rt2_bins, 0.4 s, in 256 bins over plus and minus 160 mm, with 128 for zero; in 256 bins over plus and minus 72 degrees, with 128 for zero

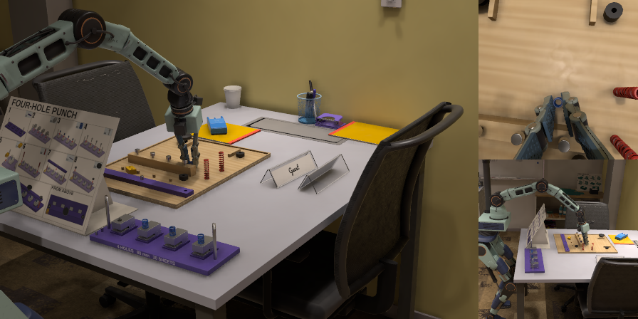R 744 -8 34, 28 13 -95, 43 -90 0, 14. Base. Camera -712 -1403 762, 72 60 -34, 63 -78 -2

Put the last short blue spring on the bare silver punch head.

0 127 128 142 128 128 128 241 128 128 128
